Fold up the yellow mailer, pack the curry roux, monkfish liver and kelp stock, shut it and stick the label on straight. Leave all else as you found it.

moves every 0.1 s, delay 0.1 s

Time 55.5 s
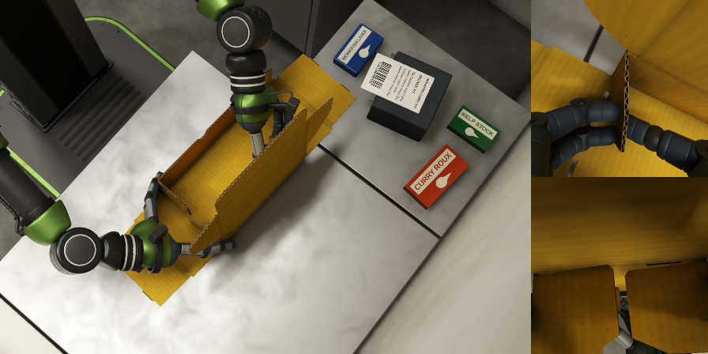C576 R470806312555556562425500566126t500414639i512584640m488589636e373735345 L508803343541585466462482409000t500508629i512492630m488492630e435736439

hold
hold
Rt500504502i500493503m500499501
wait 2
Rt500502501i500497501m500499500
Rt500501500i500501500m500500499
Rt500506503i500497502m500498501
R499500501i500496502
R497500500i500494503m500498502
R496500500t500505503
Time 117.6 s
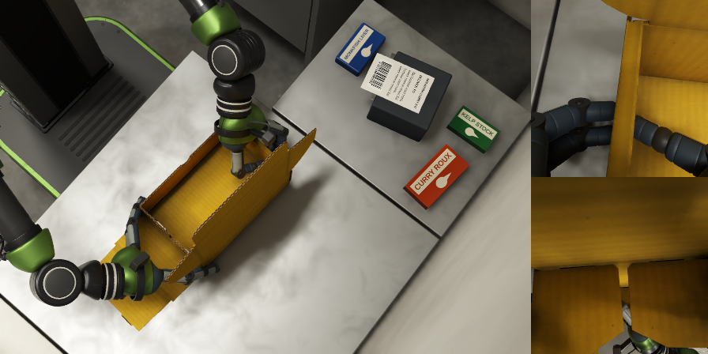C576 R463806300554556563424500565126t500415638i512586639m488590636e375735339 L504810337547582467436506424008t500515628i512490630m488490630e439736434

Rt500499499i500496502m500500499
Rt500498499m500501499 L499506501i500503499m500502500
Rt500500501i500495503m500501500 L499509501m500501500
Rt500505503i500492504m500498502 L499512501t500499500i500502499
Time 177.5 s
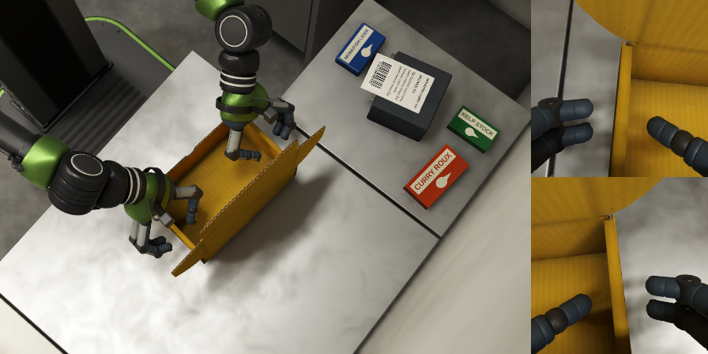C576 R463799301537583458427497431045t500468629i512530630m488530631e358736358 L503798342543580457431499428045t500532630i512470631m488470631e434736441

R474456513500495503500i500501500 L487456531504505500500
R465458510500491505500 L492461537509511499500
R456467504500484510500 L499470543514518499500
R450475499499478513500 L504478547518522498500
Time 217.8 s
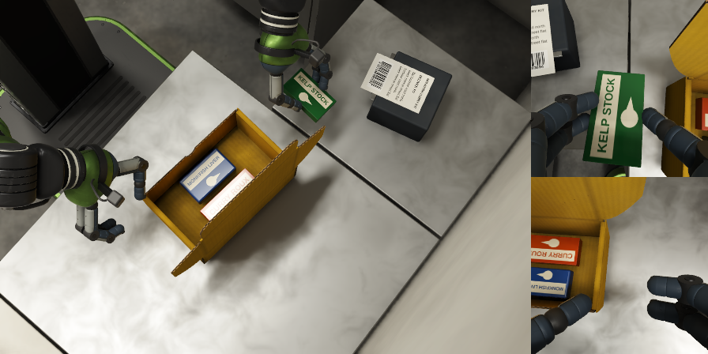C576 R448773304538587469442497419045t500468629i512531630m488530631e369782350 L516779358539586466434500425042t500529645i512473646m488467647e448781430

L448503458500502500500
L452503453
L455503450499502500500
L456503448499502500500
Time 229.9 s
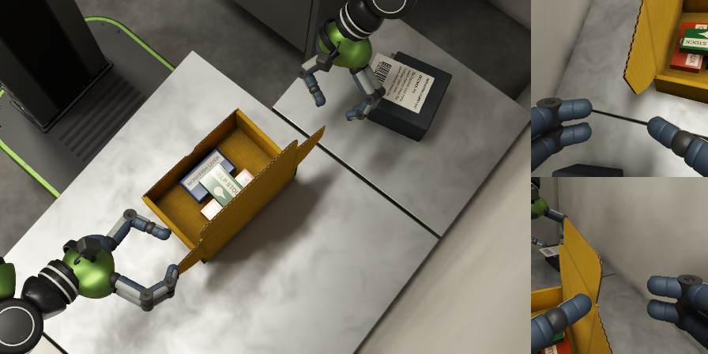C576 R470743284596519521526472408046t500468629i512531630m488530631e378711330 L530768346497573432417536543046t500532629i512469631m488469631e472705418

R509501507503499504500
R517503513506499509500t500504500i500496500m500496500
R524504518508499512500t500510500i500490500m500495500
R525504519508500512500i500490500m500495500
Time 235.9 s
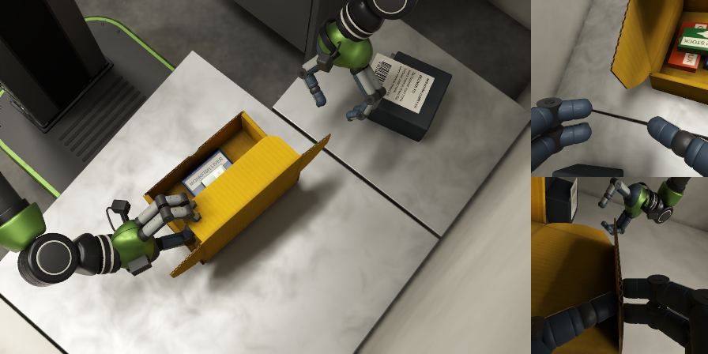C576 R476760303589489545478404520000t500492628i512509630m488507629e373714343 L530768346497573432417536543046t500532629i512469631m488469631e472705418

R497487501525500525500t500498500i500502500m500502500
R498487500526500526500t500500499i500501500m500501500
R500487499526500526500t500499500i500501500m500501500
R501486498527500525500t500493500i500506500m500506500
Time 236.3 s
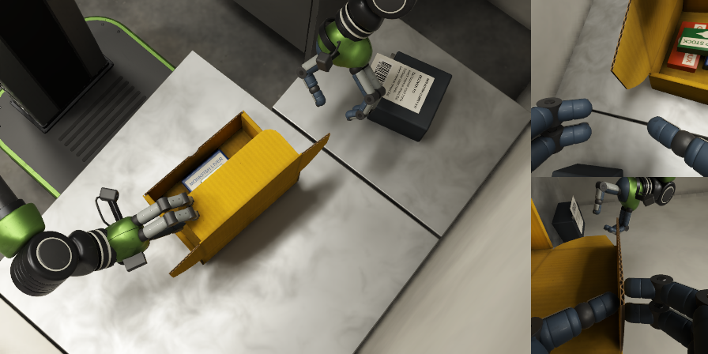C576 R476756304590503544507401492002t500491628i512511630m488509629e374714342 L530768346497573432417536543046t500532629i512469631m488469631e472705418

R502486498528501523500t500486501i500514500m500514501
R502487498527501521500t500487501i500515500m500517501
R502490498519501514500t500491501i500510500m500509501
R501494499511500508500i500502500
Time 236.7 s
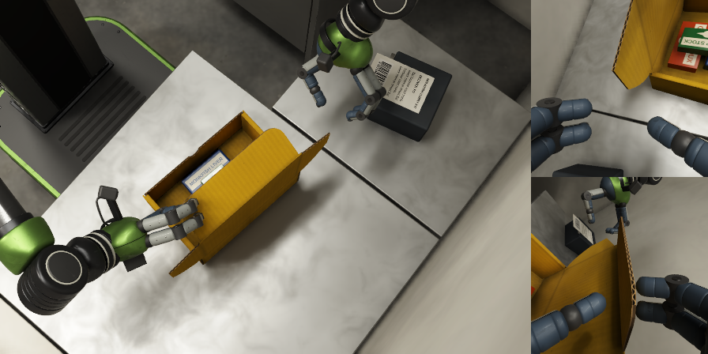C576 R477753303589513545531412464030t500478629i512525631m488524630e379712337 L530768346497573432417536543046t500532629i512469631m488469631e472705418

R499497500504500503500i500498500
hold
hold
hold
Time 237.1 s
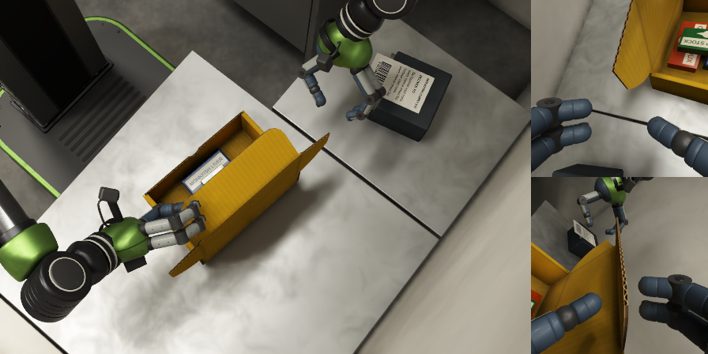C576 R477752303588514545533414461030t500476629i512523630m488523630e379712336 L530768346497573432417536543046t500532629i512469631m488469631e472705418

R492499493t500492500i500508500m500508500
R483497484
R472496472t500493500
R465496464
R460498457i500501500
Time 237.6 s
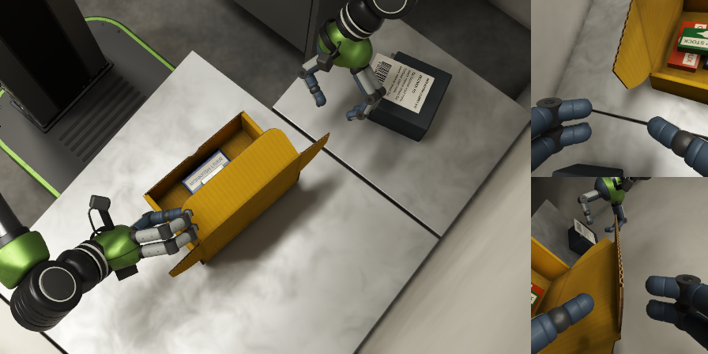C576 R471751297588514545533414461045t500469630i512531631m488531630e379711333 L530768346497573432417536543046t500532629i512469631m488469631e472705418

R459501454501501501500
R468506461503508509500
R479512471507515519500
R490516482509522528500
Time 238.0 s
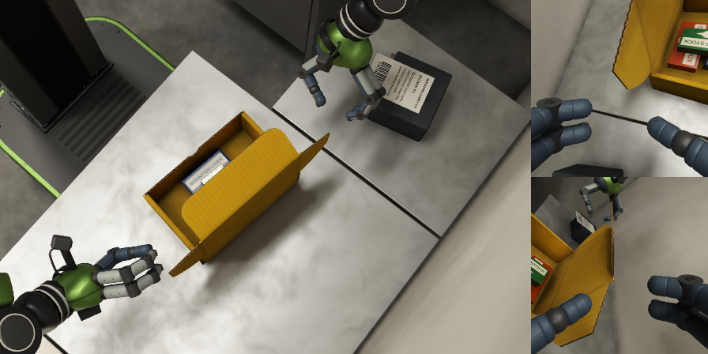C576 R460752282589517542535416458046t500468630i512531631m488531630e378710327 L530768346497573432417536543046t500532629i512469631m488469631e472705418

R496518488511525533500
R500520491511527535500
R503522491512527535500
R504525491512527535500
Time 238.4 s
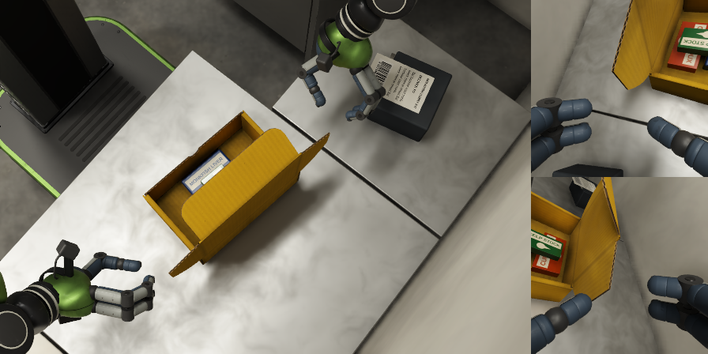C576 R458758277588542523547435441046t500468630i512531631m488531630e378711330 L530768346497573432417536543046t500532629i512469631m488469631e472705418

R505524491511526533500
R503517493507519524500
R501508497504511513500
hold
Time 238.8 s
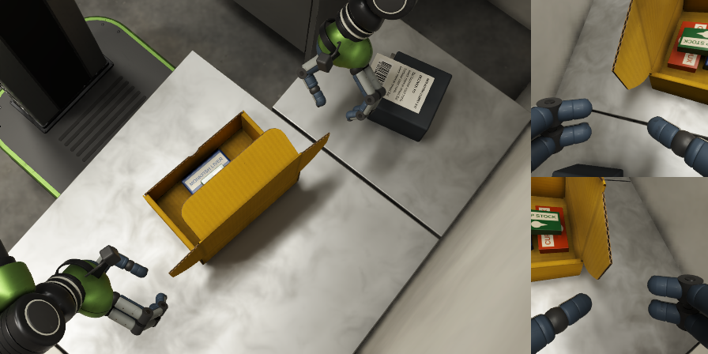C576 R460767274569572506546462420046t500468630i512531631m488531630e382709328 L530768346497573432417536543046t500532629i512469631m488469631e472705418

hold
hold
hold
R509504508500502501500 L495503488500502500500
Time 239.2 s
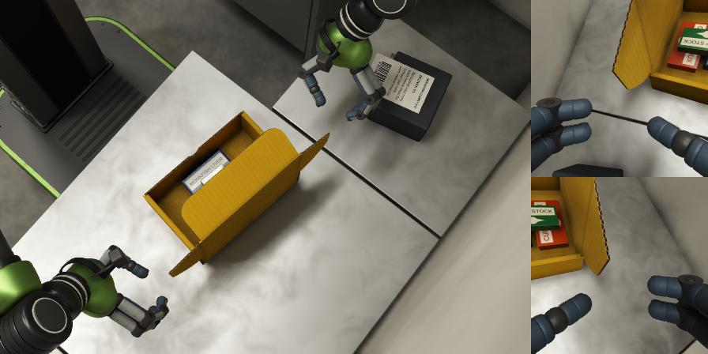C576 R460767274568573505545464418046t500468630i512531631m488531630e382709328 L530768346497573432417536543046t500532629i512469631m488469631e472705418

R517508516500504501500t500504500i500496500m500496500 L491505476500503500500t500496500i500504500m500504500
R522510521501504501500t500508500i500492500m500492500 L486507468501504500500t500492500i500507500m500507500
R521509521t500504498i500497499m500497499 L484506469t500496499i500503499m500503499
R519507519500502500500t500502500i500498500m500498500 L482506474500502500500t500498500i500503500m500503500
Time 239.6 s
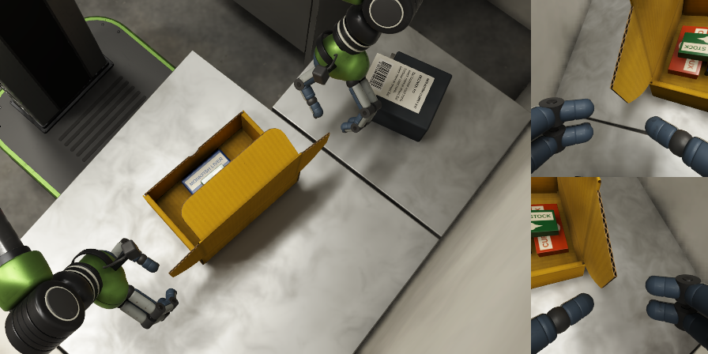C576 R465770278567574503543465417037t500473629i512527631m488527630e383710330 L528770339494574433419536546037t500527629i512473631m488473631e474703413

R516506517t500505500i500495500m500495500 L482505480t500496500i500505500m500505500
R510504512t500504501i500496501m500496501 L487503488
Rt500504500i500495500m500496500 Lt500496500
Rt500503498 L497500499t500495498i500504499m500504499
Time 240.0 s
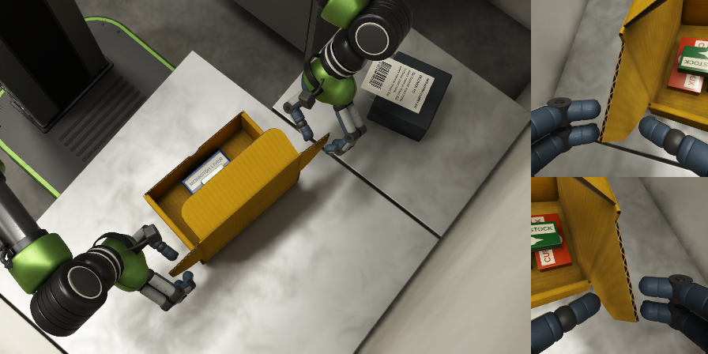C576 R470772283567574502542465416029t500477629i512523631m488523630e384710332 L523772332494574433419536547028t500523629i512478630m488478630e473703411

R500499501t500508496i500494498m500494498 Lt500497500i500503500m500503500
Rt500504500i500495500m500495500 Lt500496501i500505500m500505500
Rt500503502 Lt500497501
Rt500502503i500496501m500496501 Lt500496500i500505500m500505500
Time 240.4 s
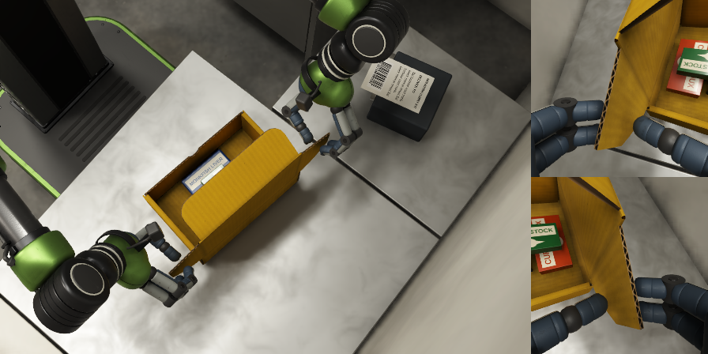C576 R470772283567574502541465416018t500483627i512518630m488518630e384710332 L522772332494574433419536547020t500519629i512482630m488482630e473703411

Rt500503501i500495500m500496500 Lt500495500i500505500m500505500
Rt500505500i500495500m500495500 Li500505500m500505500
Rt500505500i500495500m500495500 Lt500496500i500505500m500505500
Rt500505500i500495500m500496500 Lt500495500i500505500m500505500
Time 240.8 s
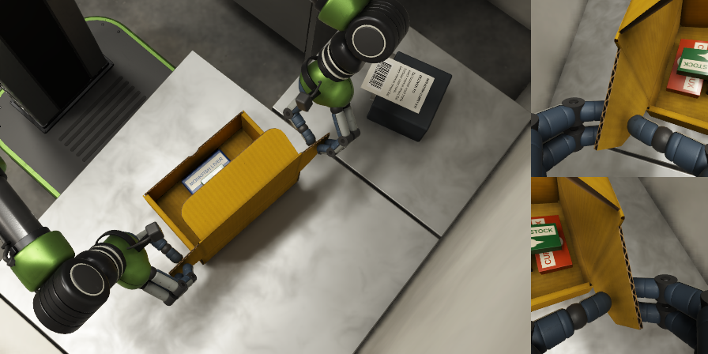C576 R470772283567574502541465416010t500486629i512513630m488514630e384710332 L522772332494574433419536547010t500514629i512487630m488487630e473703411

Rt500505500i500495500m500495500 Li500505500m500505500
Rt500505500i500495500m500495500 Lt500496500i500505500m500505500
Rt500499500i500499500m500495500 Lt500499500i500501500m500501500
Rt500503498i500497498m500498499 Lt500495496i500504497m500504497
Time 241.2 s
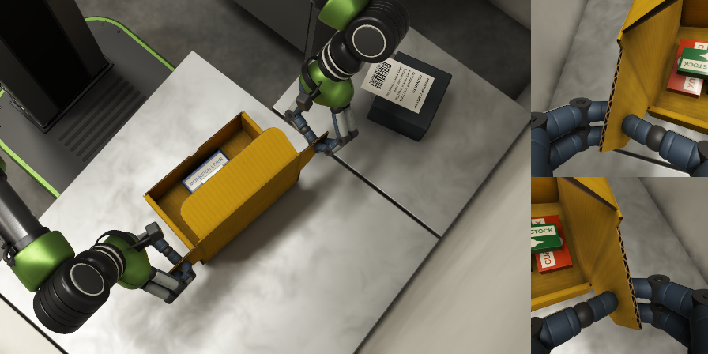C576 R470772283567574502541465416002t500490630i512509631m488510631e384710332 L523772332494574433419536547002t500510629i512491631m488491631e473703411

Rt500509493i500493495m500495496 Lt500490492i500507495m500507495
Rt500514490i500490494m500492494 Lt500487490i500510493m500510493
Rt500514490i500490494m500491494 L500498501500500500500m500509494
Ri500490494 L500498501t500488492m500509495
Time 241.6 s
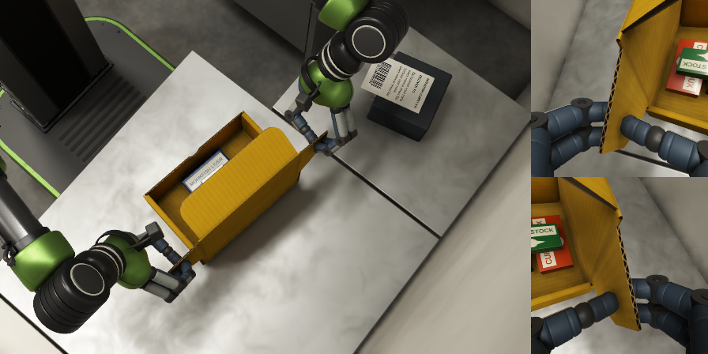C576 R470772283567574502542465416000t500492628i512507630m488508629e384710332 L522772332493574433419536547000t500509627i512493629m488493629e473703411

Li500509496
hold
Rt500512492
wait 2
R496499506503511501500 L495499505502489502500
R493499511505522502500 L490499508503477505500
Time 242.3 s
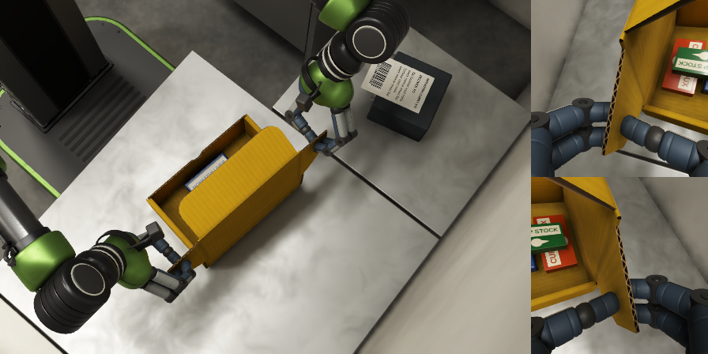C576 R470772283567574502541465416000t500492628i512507630m488508629e383710332 L522772332493574433419535547000t500508627i512493630m488493629e472703412

R491499516507531503500 L485499511504468507500
R491498518508535503500 L482498512504466508500
R493498519509536502500 L481498509503465508500
R496499518509536501500 L482499506502465509500
